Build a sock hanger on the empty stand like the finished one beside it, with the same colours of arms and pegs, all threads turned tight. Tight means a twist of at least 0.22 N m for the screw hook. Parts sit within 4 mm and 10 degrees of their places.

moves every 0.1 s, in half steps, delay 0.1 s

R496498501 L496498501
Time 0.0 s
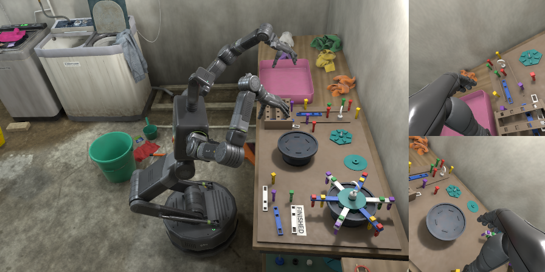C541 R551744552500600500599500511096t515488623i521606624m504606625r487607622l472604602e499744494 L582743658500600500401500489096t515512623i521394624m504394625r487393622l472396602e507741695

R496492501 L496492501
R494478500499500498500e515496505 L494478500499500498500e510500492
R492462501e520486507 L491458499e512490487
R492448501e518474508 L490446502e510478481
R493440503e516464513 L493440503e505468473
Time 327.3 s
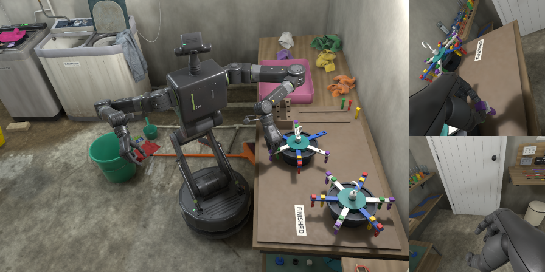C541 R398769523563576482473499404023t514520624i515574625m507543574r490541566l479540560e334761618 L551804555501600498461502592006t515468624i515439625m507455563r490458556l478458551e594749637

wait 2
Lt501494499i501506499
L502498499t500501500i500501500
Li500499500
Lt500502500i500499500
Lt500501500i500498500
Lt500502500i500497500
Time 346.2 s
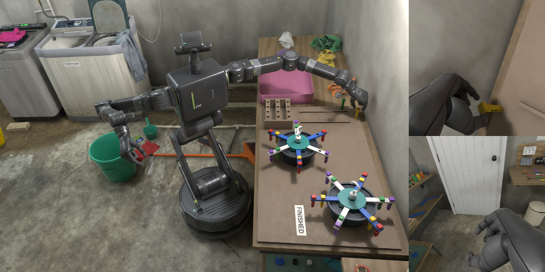C541 R398769523563576482473499404023t514520624i515574625m507543574r490541566l479540560e334762617 L686813636518596523422500562017t515476624i515430626m507457574r490460566l479460559e594752681

L500506500
hold
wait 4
L499496496
hold
hold
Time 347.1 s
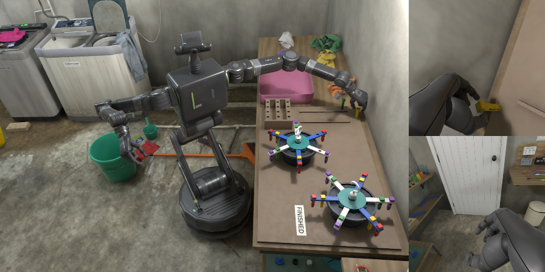C541 R398769523563576482473499404023t514520624i515574625m507543574r490541566l479540560e334762617 L686814636518596523422500562017t515476624i515430626m507457574r490460566l479460559e594752681

hold
Lt499498500i500505499
Lt499496500i500507499
Li500506500
Lt500496500i500504500
Lt500496500i500504500
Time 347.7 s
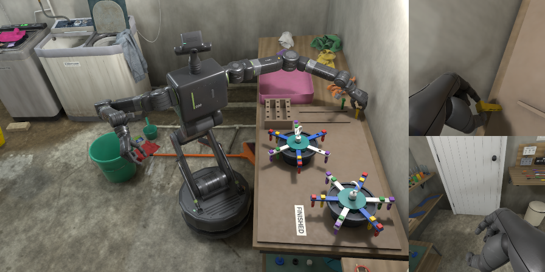C541 R398769523563576482473499404023t514520624i515574625m507543574r490541566l479540560e334762617 L686814636518596523422500562010t515472624i515436625m507457574r490460566l479460559e594752681

Lt500496500i500505500
Lt500496500i500505500
Lt501497499i501504499
L499500498t501493498i501507497m500500498r500500498l500500498
Lt501489497i502511496m500500497r500500497
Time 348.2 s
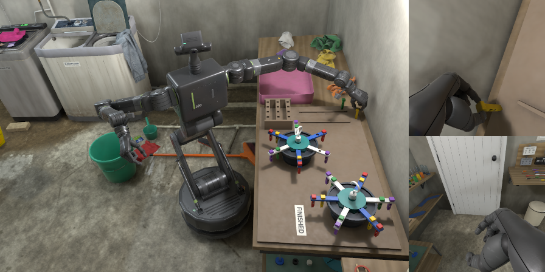C541 R398769523563576482473499404023t514520624i515574625m507543574r490541566l479540560e334762617 L685814636518596523422500562007t515470624i516440626m507457574r490460566l479460559e594752681

L499494498t501489497i502510497m500500497l501500497
L499470496t501488497i502511497m500500497r500500497
L493442492m500500497r500500497l501500498
L467430474500506500500m500500497l500500498
L440436454500512500500m500500497r500500497l500500498
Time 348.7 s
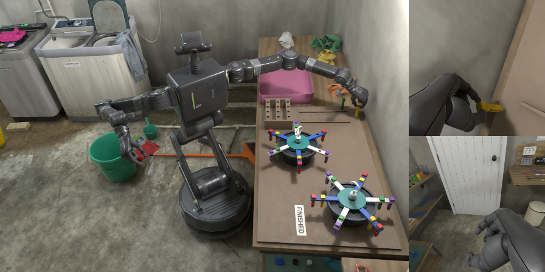C541 R398769523563576482473499404023t514520624i515574625m507543574r490541566l479540560e334762617 L685807635519596523422500563006t515469624i516440626m507457569r490460561l479460556e594751682

L424446439500516500500
L420452434500516500500m500500497r500499497l500499498
L416456431501516502500
L417458433501516502500m500500497l500499498
L415456433501516502500m500499498r499499498
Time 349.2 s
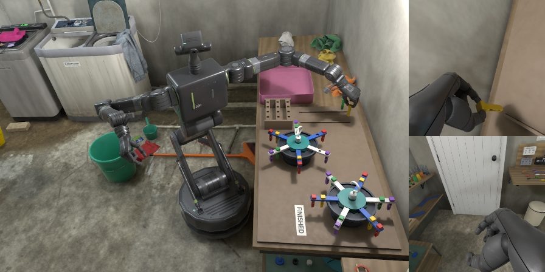C541 R398769523563576482473499404023t514520624i515574625m507543574r490541566l479540560e334761617 L665794620522595520431500572006t515469624i516440626m507457565r491459558l479459553e591749689

L415456433500518500500
L415456433500518500500
L417456433501518502500m500499499r500498499l500499499
L419456432501516502500
L417460433501516502500
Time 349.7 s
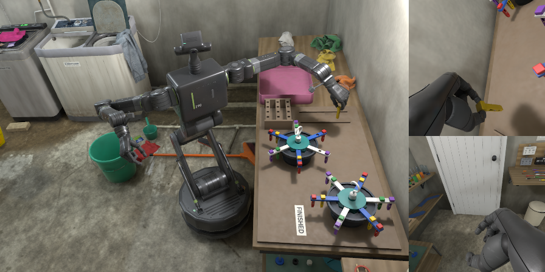C541 R398769523563576482473499404023t514520624i515574625m507543574r490541566l479540560e334761617 L644784604525595517443500582006t515469624i516440626m507455563r490457556l478458551e591748688

L415470432500518500500
L412480430500518500500
Re499500503 L411490429500518500500e512492459
L415498432501518502500e514490456
L430514443501514502500
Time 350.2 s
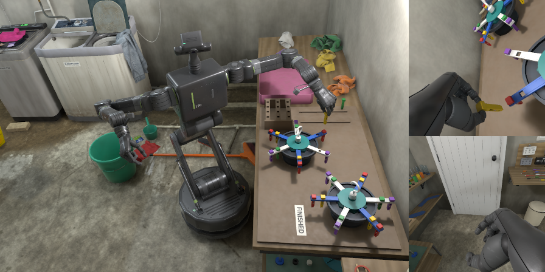C541 R398769523563576482473499404023t514520624i515574625m507543574r490541566l479540560e334761617 L621778586527595513457500590007t515469624i516440626m507455563r490457556l478458551e595747678

L448530458501510502500
L474534478500506500500
L490530491
L501520497
L502510499t502489497
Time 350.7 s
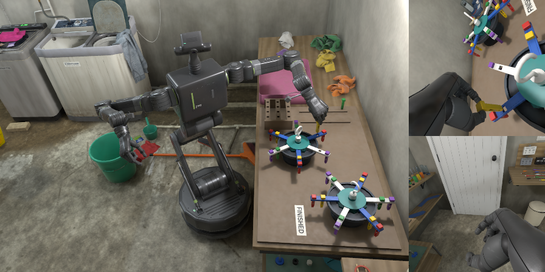C541 R398769523563576482473499404023t514520624i515574625m507543574r490541566l479540560e334762617 L613784580528595512462500592007t515469624i516440626m507455563r490457556l478458551e595748674

hold
L501502497
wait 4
L502500499
hold
hold
L501502497
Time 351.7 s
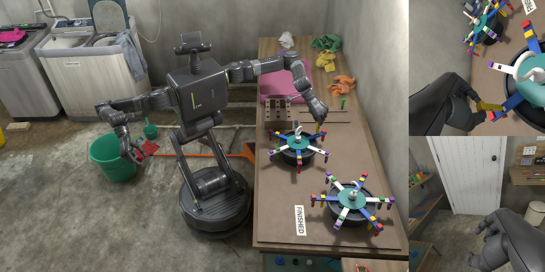C541 R398769523563576482473499404023t514520624i515574625m507543574r490541566l479540560e334762617 L614785580528595512462500592007t516469624i516440626m507455563r490457556l478458551e595748675

hold
hold
L504500499500498500500
L506504498
L504508499499498498500
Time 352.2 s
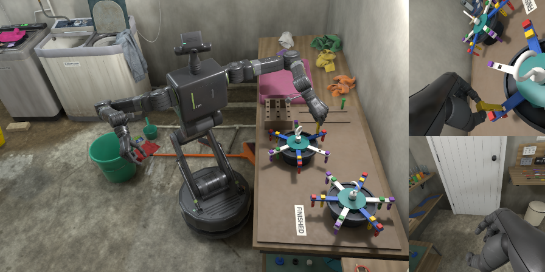C541 R398769523563576482473499404023t514520624i515574625m507543574r490541566l479540560e334762617 L614785580528595512461500592007t516469624i516440626m507455563r490457556l478458551e595748675

L502512499
L502512499
L501512497
L501512497
L501510497
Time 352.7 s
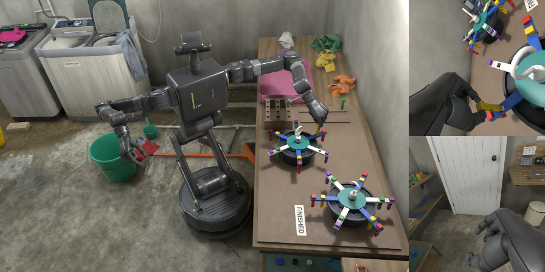C541 R398769523563576482473499404023t514520624i515574625m507543574r490541566l479540560e334762617 L614788580529595512460501592007t516469624i516440626m507455563r490457556l478458551e595749675

L501506497
hold
hold
hold
L502520499
L502540499
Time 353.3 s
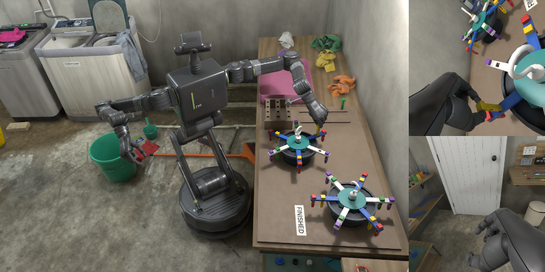C541 R398769523563576482473499404023t514520624i515574625m507543574r490541566l479540560e334762617 L614789580529595511460501592007t516469624i516440626m507455563r490457556l478458551e595749675

L500554500
L499552498
L501544497
L501534497
L501522497
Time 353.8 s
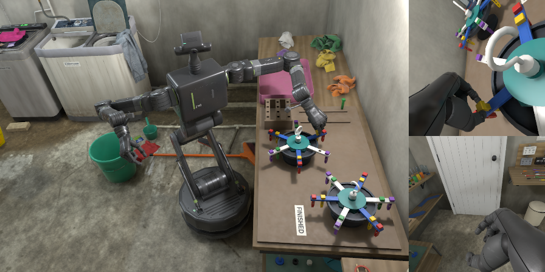C541 R398769523563576482473499404023t514520624i515574625m507543574r490541566l479540560e334762617 L614801580528595512460501592007t516469624i516440626m507455563r490457556l478458551e595751676

L501510497
hold
hold
hold
Lt501494498i500506498
Lt500499500i500501500
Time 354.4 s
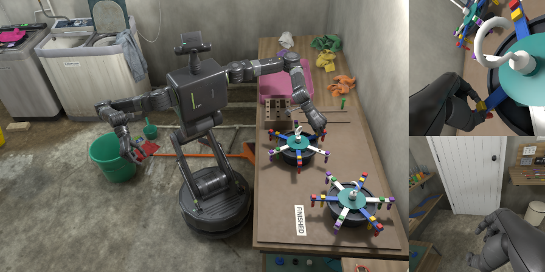C541 R398769523563576482473499404023t514520624i515574625m507543574r490541566l479540560e334762617 L614803580529595512460501592007t516469624i516440626m507455563r490457556l478458551e595752675

Lt500501500i500499500
Lt500502500i500498500
Lt500502500i500498500
Lt500503500i500497500
Lt500505500i500493500m500502503r500502504l500501503
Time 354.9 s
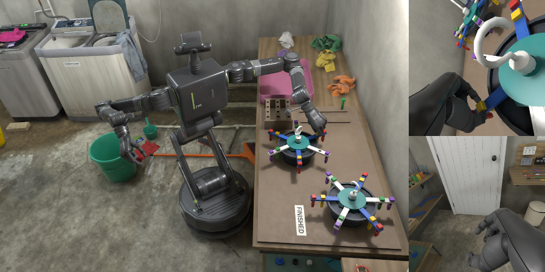C541 R398769523563576482473499404023t514520624i515574625m507543574r490541566l479540560e334762617 L614803580529595512460501592010t515471624i516438626m507455563r490457556l478458551e595752675

Lt500504500m500501504
Lm500502508r500502507l501502506
Lm499501507r500500504l500501503
Lm499500506r500500504l500500503
Li499500500r500500502l500500502
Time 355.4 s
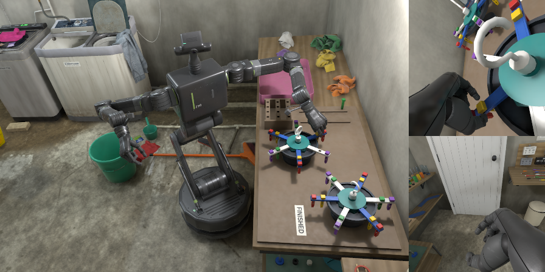C541 R398769523563576482473499404023t514520624i515574625m507543574r490541566l479540560e334762617 L614803580529595512460501592017t515476624i516431626m507457570r490459562l478460556e595752675

L501498497r500500502
Lm500500502r500500502
L497482497l500500501
L492458496r500501501
L507448514499492503500r500501501
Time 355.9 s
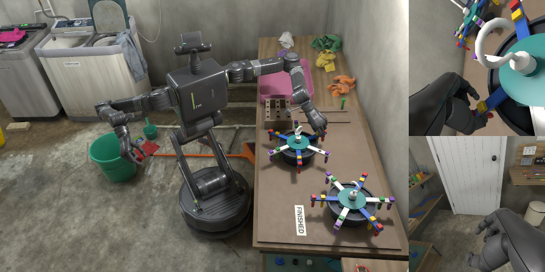C541 R398769523563576482473499404023t514520624i515574625m507543574r490541566l479540560e334762617 L614801580528595511460501592017t515476624i515430626m506457574r490459565l478460558e595751675

L537462548498478505500
L562482579496468508500l501501501
L571492593495464510500
L574500594495462510500
L572506590495462508500
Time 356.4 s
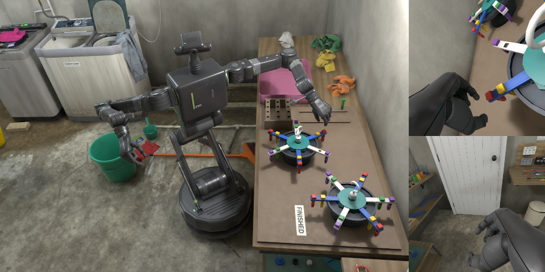C541 R398769523563576482473499404023t514520624i515574625m507543574r490541566l479540560e334762617 L625794596520597514441501581018t515476624i515430626m506457574r490460566l479461560e591749689

L572512590494462507500
L570514591492462507500
L571514593492462507500e479498546
L572514595492462507500e478500538
L571514593491464505500e480500533
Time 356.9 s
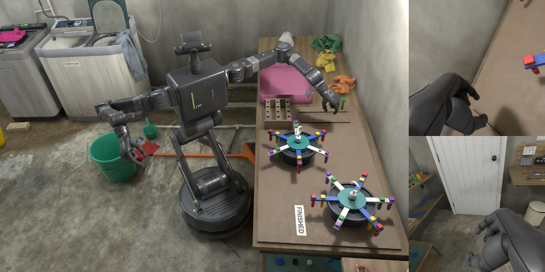C541 R398769523563576482473499404023t514520624i515574625m507543574r490541566l479540560e334762617 L640797617510599513420500560018t515476624i515430626m506457574r490460566l479461560e586748698

L569516592493464505500e483498528
L569516592493462503500e485500523
L569516592493462503500
L571514593491462504500
L569514592490464502500
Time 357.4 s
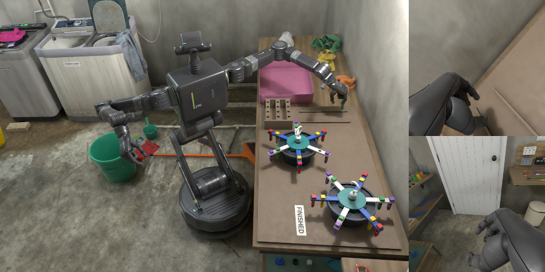C541 R398769523563576482473499404023t514520624i515574625m507543574r490541566l479540560e334762617 L658802641502600507405500531018t515476624i515430626m506457574r490460566l479461560e583748705

L564514585492466501500
L553514572494470500500
L538514550496478500500
L521516528497488499500
L509514512
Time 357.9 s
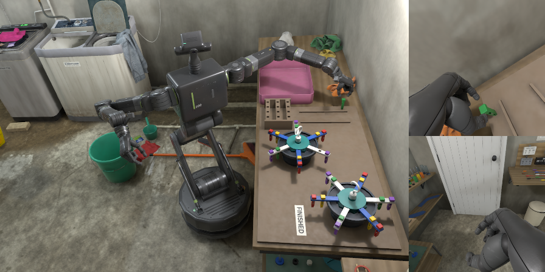C541 R398769523563576482473499404023t514520624i515574625m507543574r490541566l479540560e334762617 L673806661499600500400499504018t515476624i515430626m506457574r490460566l479461560e583748704

hold
hold
hold
L499498496500498500500
L499500496
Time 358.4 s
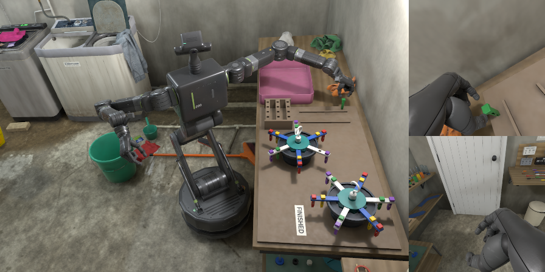C541 R398769523563576482473499404023t514520624i515574625m507543574r490541566l479540560e334762617 L673808662500600499400500503018t515476624i515430626m506457574r490460566l479461560e583748704

L499514496502498499500
L499528496502496499500
L499530496
L499522496
L499514498
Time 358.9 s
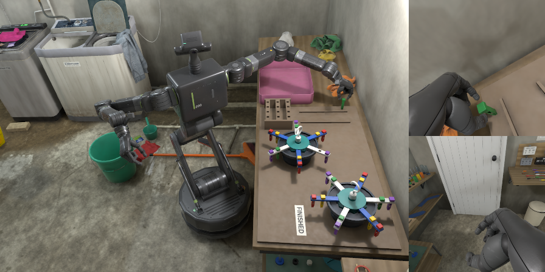C541 R398769523563576482473499404023t514520624i515574625m507543574r490541566l479540560e334762617 L673813662500600500400500500018t515476624i515430626m506457574r490460566l479461560e584748703

L499506496
hold
hold
L501498497
hold
hold
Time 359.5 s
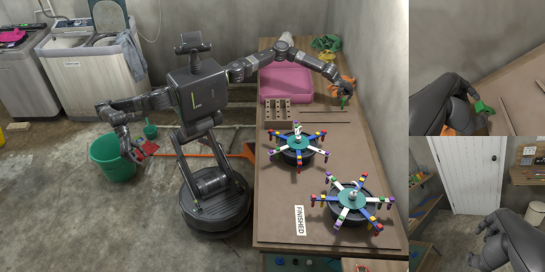C541 R398769523563576482473499404023t514520624i515574625m507543574r490541566l479540560e334762617 L673814662500600500400500500018t515476624i515430626m506457574r490460566l479461560e584748703

L499498498t500495500i500507500
hold
Lt500495500i501507500
Lt500495500i501507500
Li501507500
Lt500498500i500504499
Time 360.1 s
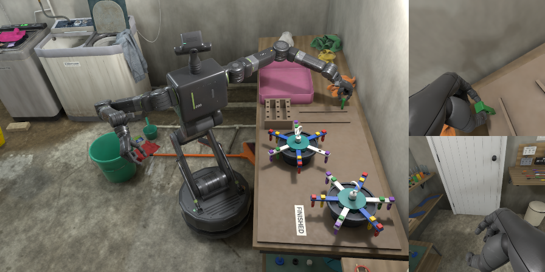C541 R398769523563576482473499404023t514520624i515574625m507543574r490541566l479540560e334762617 L673814662500600500400500500008t515470625i516439626m506457575r490460566l479461560e584748703

Lt500496499i500506498m500500499r500500499
Lt500491497i501509496m500500497r500500497l500500498
Lt501487496i502512496l501500497
Li502511496m500500497r500500497
L499482496500502500500t501487496i502512496m500500497r500500497l501499497
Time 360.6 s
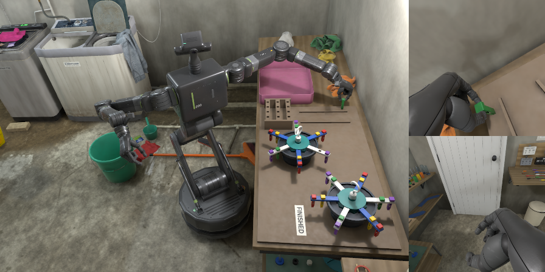C541 R398769523563576482473499404023t514520624i515574625m507543574r490541566l479540560e334762617 L673814662500600500400500500006t515470624i516441625m506457572r490460564l479461557e584748703

L495450491500504500500m500500497r500500497
L482432470500516500500t501488497m500500497r500500497l500500498
L465436436502534499500m500500497r500500497l500500498e490504514
L449448410502550499500
L444454397500558500500m500500497r500499497l500499498
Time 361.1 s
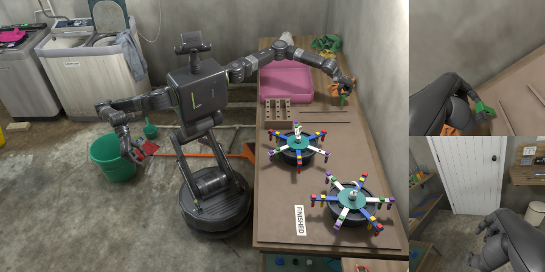C541 R398769523563576482473499404023t514520624i515574625m507543574r490541566l479540560e334762617 L670804656500600500401500512006t515470624i516441625m506456568r490460560l479460554e582747705

L442458396501560502500
L442458396501558502500m500500497l500499498
L442460398500558500500
L442458398498558501500m500499498r499499499l500499499
L442460398498558501500
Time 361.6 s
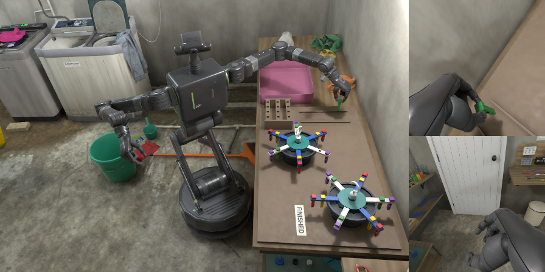C541 R398769523563576482473499404023t514520624i515574625m507543574r490541566l479540560e334762617 L654792629501600501422500562006t515470624i516441625m506456564r491459557l479459551e585748702

L444458397500558500500
L444458397500560500500r500498499
L445460399500558500500
L442464398500558500500
L442466396500558500500
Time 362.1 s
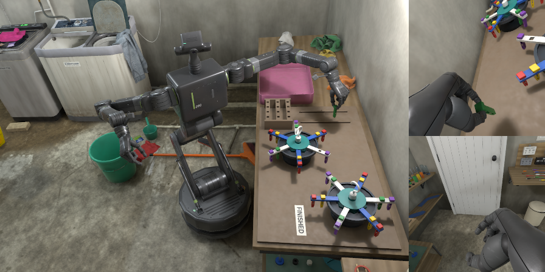C541 R398769523563576482473499404023t514520624i515574625m507543574r490541566l479540560e334762617 L641783606501600500457500590007t515470624i516441625m506455563r490457556l478458551e590748691

L441476394500560500500
L441488394500560500500e523492414
L441498394501560502500e518488406
L441500394500562500500e514490394
L440504392498562501500
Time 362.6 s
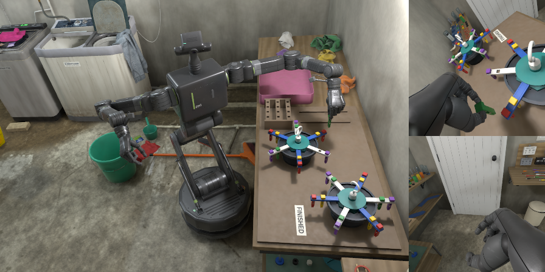C541 R398769523563576482473499404023t514520624i515574625m507543574r490541566l479540560e334762617 L626778580501600500508500600007t515470624i516441625m506455563r490457556l478458551e596747670

L440510392498562501500
L446516401500556500500
L453520413500548500500
L466524438500534500500
L481526467500520500500
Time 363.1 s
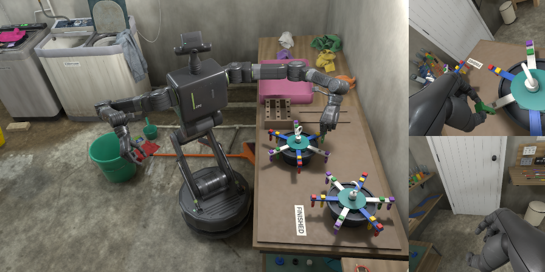C541 R398769523563576482473499404023t514520624i515574625m507543574r490541566l479540560e334762617 L611782553500600499558501582007t515470624i516441625m506455563r490457556l478458551e594748637

L494520489
hold
hold
hold
hold
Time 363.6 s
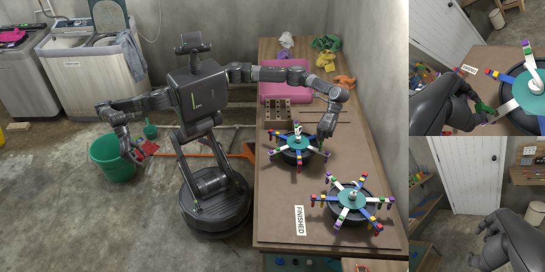C541 R398769523563576482473499404023t514520624i515574625m507543574r490541566l479540560e334762617 L610785551500600499562501578007t515470624i516441625m506455563r490457556l478458551e594749635

L502502499
L502504499501500497500
L500508500
L500510500
L501512502
L502514499
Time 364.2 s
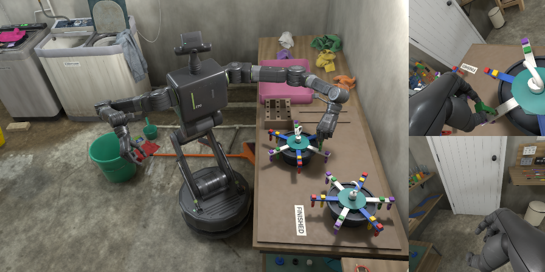C541 R398769523563576482473499404023t514520624i515574625m507543574r490541566l479540560e334762617 L610787551501600500562499578007t515470624i516441625m506455563r490457556l478458551e594749635

L500522500
L500534500
L500548500
L502556499e501516502
L502554499
